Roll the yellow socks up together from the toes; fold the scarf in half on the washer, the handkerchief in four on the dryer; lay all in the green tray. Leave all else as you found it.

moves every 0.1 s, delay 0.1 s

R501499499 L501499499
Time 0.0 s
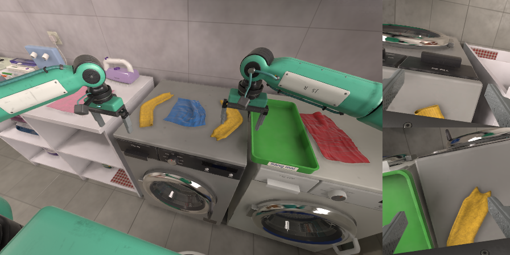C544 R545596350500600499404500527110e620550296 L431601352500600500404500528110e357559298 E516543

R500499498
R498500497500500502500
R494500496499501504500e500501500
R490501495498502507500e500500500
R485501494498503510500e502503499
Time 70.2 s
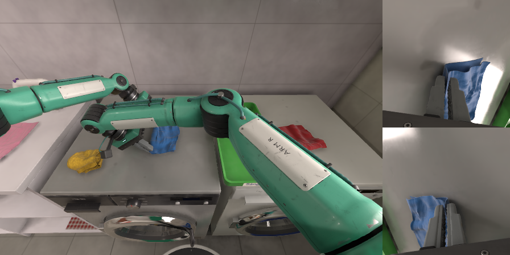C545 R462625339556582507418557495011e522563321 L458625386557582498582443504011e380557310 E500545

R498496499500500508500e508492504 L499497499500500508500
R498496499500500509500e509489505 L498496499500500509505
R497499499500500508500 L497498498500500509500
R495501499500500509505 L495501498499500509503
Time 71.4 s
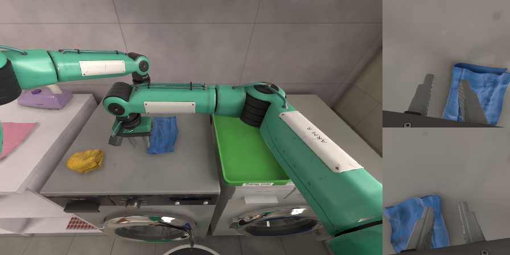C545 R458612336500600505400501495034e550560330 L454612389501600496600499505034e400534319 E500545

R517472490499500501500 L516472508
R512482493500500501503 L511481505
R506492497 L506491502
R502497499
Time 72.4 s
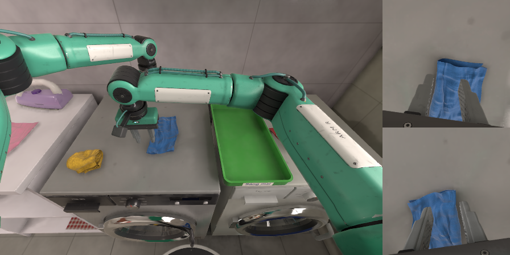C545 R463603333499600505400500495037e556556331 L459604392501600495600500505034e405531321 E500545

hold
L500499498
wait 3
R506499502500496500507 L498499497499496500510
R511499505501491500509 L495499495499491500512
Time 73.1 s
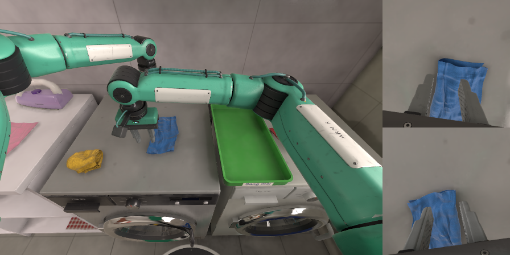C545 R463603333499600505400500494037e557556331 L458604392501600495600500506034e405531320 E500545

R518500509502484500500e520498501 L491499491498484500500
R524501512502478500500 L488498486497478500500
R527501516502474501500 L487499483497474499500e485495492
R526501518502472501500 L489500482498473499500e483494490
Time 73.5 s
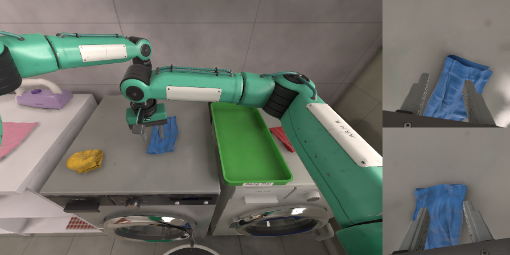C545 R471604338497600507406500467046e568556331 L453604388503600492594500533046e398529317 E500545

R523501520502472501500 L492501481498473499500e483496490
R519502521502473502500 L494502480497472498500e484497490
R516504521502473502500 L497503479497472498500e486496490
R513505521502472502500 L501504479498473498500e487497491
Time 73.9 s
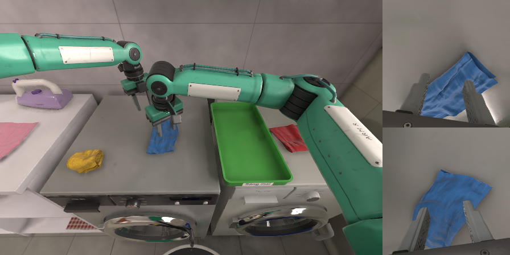C545 R481605348491599508428499431046e578558331 L450605379509599491572499570046e390526311 E500545

R510505521502472502500 L504504479498473498500e488497491
R508505521502472503500 L506505480498472498500
R505506519502473503500 L509506481498472498500e487507494
R503507517501473503500 L511508482499473497500
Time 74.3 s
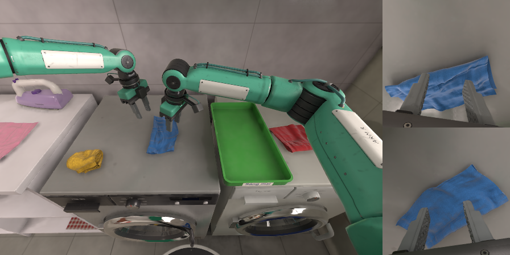C545 R484608358484599505464499407046e583562330 L452608371516599495536499593046e384526307 E500545

R501507516501473502500 L511509485499474497500
R500507514501475502500 L512507487499476497500
R499505509501482502500 L511505490500482498500
R499502505500489502500 L507503493500488499500e497508501
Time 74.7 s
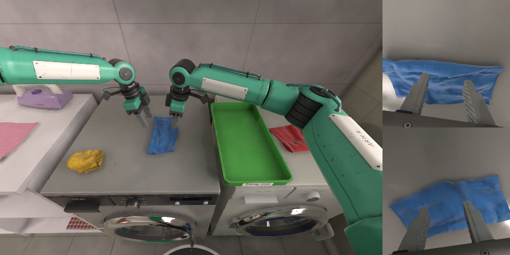C545 R484612365480598499501499400046e582566330 L457612365521598500499500600046e381526305 E500545

R500500502500494501500 L504501496500494500500e497511502
L501500498500498500500e500506502
hold
hold
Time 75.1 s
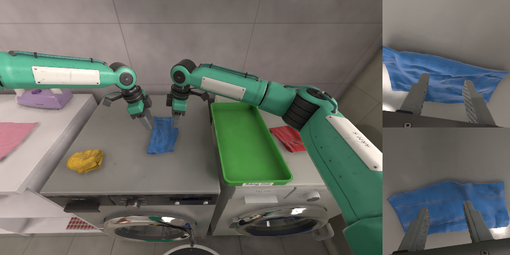C545 R484612366479598497509499400046e581566330 L458612364522598502491500600046e380528305 E500545

R496505497500502502500 L503506499500501498500
R489513496501503505500 L506513500500503496500
R484521494501504507500e498515499 L508521501500504494500
R482524494500504507500 L509525501500504492500
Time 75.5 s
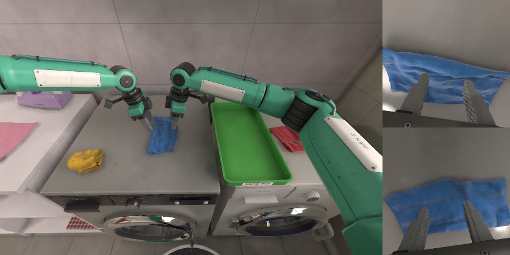C545 R480616365474597499506500400046e581570330 L460616364526597502494500600046e379533306 E500545

R488523495500503505500 L507524500500503494500
R495520497500502503500 L503520499e503513506
R499515498 L502515499501501499500e504507505
R501509499501500501485 L502510499500501500490
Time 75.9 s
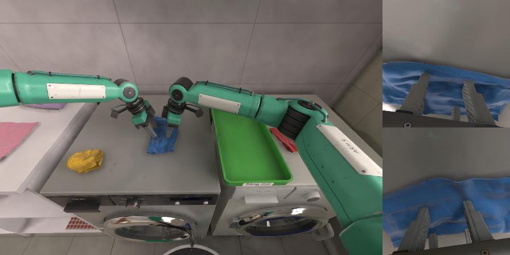C545 R476626363468595499502500400046e580576329 L462627364532595500498500600046e379539308 E500545

R501504499 L501505499500500500490
R501503500500500500490 L500504499500500500490
R501504501499500499490 L500505499499500500490
R501504501500500499490 L500505499499500501490
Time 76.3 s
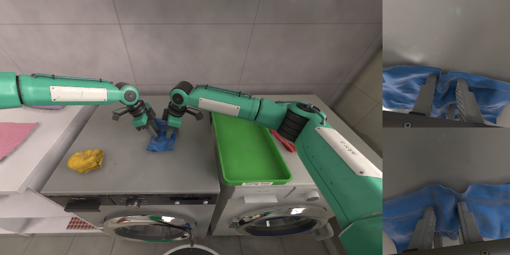C545 R475627364467594500502500400022e580577329 L462628365533594501498500600026e379540309 E500545

R501503500500500500490 L500505499500500501490
R501503500500500500490 L500504499500500500491
R501504500500500500494 L500505499499500500491
R501504499500500500494
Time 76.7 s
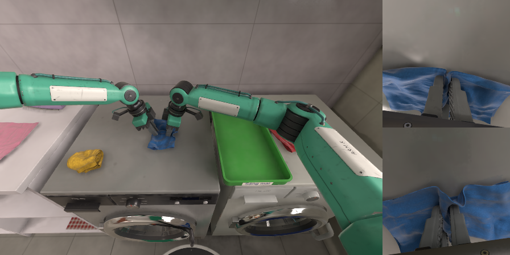C545 R475627364467594500502500400004e580577329 L462628365533594501498500600008e379540309 E500545

R501504499
hold
R501504499500500499500
hold
R501503499 L500504498
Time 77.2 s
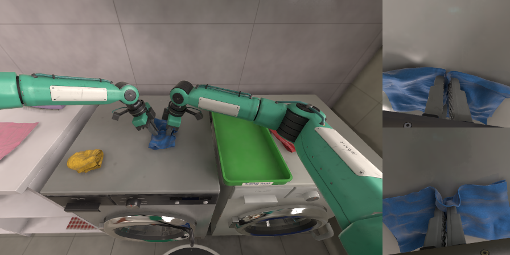C545 R475627364467594500502501400004e580577329 L462628365533594501498500600008e379540309 E500545

R501497499 L500498498
R501488499 L500489498
R501473497 L501473497
R502461493 L501461493500500501495e498481493
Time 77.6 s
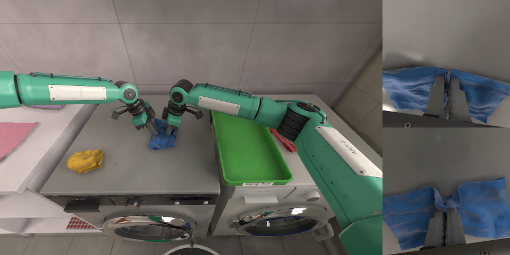C545 R476623363467595500502500400004e580574329 L462624364533594500498501600006e378537306 E500545

R503457485 L502457485e496478490
R504460477 L504459478e493480487
R505467470499500500500 L504466471499500500500e491484486
R505474464497500500500 L505473464498500500500e491487486
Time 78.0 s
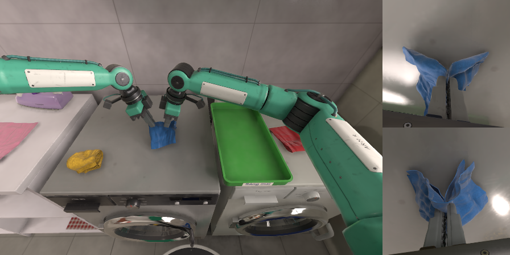C545 R477606356467595500502501400004e584566330 L463607357533595500498500600003e375528300 E500545

R507486457495500500500 L506484456496500500500e492492488
R508496451494500500500 L507495451494501500500e492496490
R508501448493500500500 L507500448492501500500e493498492
R508502447492500500500 L507501448492500500500e494499493
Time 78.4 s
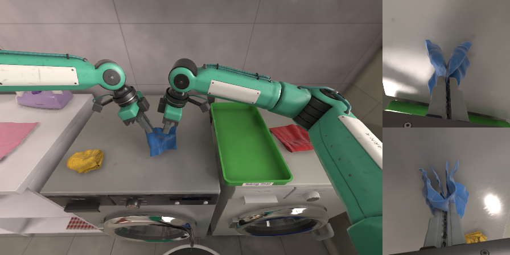C545 R479601337467594493501494400004e589566329 L466601338533594494499507600003e370525295 E500545

R508502447492500500500 L507502447492500500500e494500493
R508502447492500500500 L507501447493501501500e496499495
R508502447493500499500 L507501447493501501500e497499496
R508502447493500499500e504505498 L507502448492501500500e498499497
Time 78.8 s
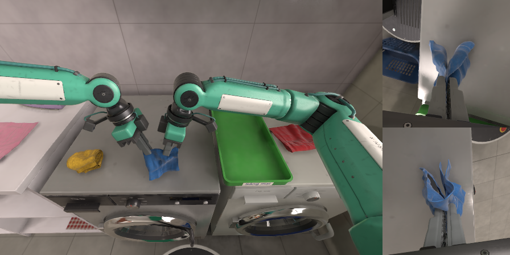C545 R483602314467593483501482402004e592569328 L469602315533593483499518598003e368524292 E500545

R508504447492500500500e503507498 L507504448492500500500e499500499
R508506448491500500500 L507506449492500500500e501501502
R507512451490500500500 L506513451491501501500e504505508
R507520455490500499500 L505521455490501501500e507510514
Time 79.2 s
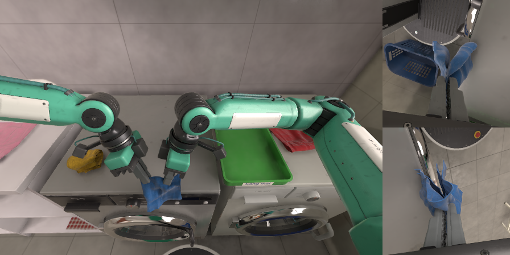C545 R486604291467590473501471404004e592573327 L472604292533590473499529596003e369524293 E500545

R506529466489500499500 L504529466489500500500e509517518
R504535477489500500500 L503534477488500500500
R503534497490500500500 L502533497490500500500
R502528517491499500500 L501528517492500501500
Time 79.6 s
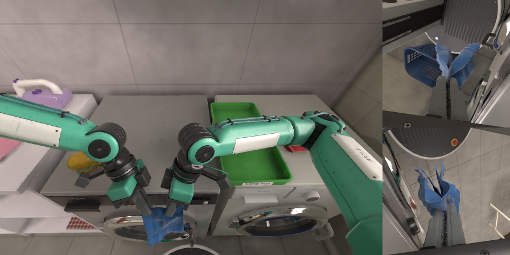C545 R487617279467585459500457410004e595586323 L474617280533584458500545590003e372534300 E500545

R501516535493499500500 L501516535493500501500e508518513
R501505545495500500500 L501505546495500500500e508511510
R501500549497500500500 L501500549497500500500e507509509
R501500549497500500500 L501500549498500500500e511507511
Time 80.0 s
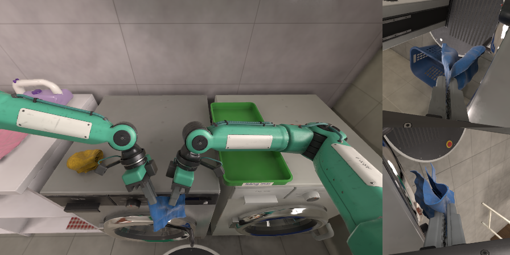C545 R487622295467581451501448414004e598589321 L474623296533580450500553585003e375540305 E500545

R501500548 L501500548498500500500
R501501547499500499500 L501500546498500500500
R501501546498500499500 L501501544e516508514
R500502543498500500500 L501502542499500500500e517506514
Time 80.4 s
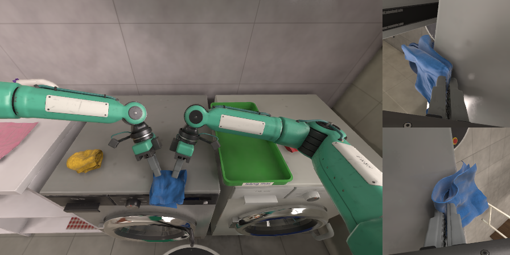C545 R487623316468579448500445416004e595587323 L473623317533578447500556583003e380543310 E500545

R501504539498500500500 L501503538498500500500e517510514
R501505532498500500500 L501505531498500500500e515511512
R501504523 L501504522498499500500e512508509
R500502514500500500508 L501502514499499500510e510505507
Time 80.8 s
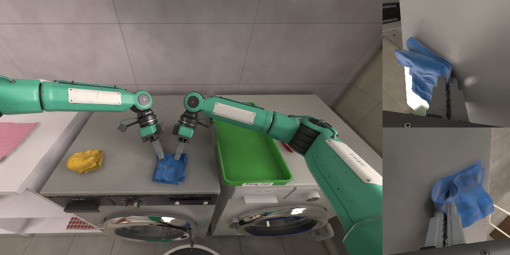C545 R487625332468577445500442419004e590587324 L473625333533577445500558581003e386546314 E500545

R500499507503500500500 L500499507503500500508
R500498503507500500510 L501498502507500500513
R501497501508500500500 L501496501509500500500
R501498503508501500500 L501497502508500500503
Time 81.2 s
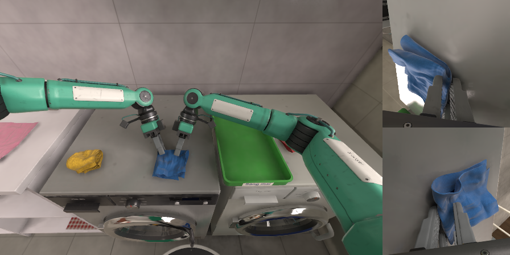C545 R487624335468580450501447415022e590585325 L474625336533580450500553585022e386544314 E500545

R500498504508501500500 L500499504508500500500
R500499505509500500505 L500500505509500500503
R500501508513500500500 L500500508513500500500
R501500511518500500503e507488501 L500500511518500500503e497486495
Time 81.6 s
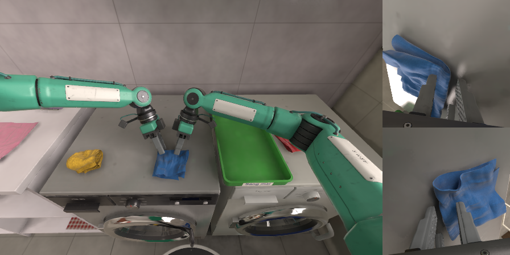C545 R487624338468586462500459409027e592583325 L473625339533586461500541591027e384542312 E500545

R502495511521500500500e509484501 L500496511520500500500
R503490508521500500504 L499490508521500500504
R505481501518500500500 L495482501519499501500
R508474493515500500500 L492474493515499501500
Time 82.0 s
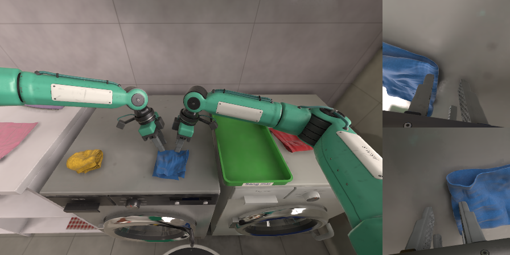C545 R488622342468594489500489401034e597575325 L473622343533594489500512599034e380532306 E500545

R510470484509500500500 L490470485508500500500
R511470480504500500500 L489470480503501500500e482485478
R509476483 L491476482501500500500
R507484487499500500503 L494484487500500500503
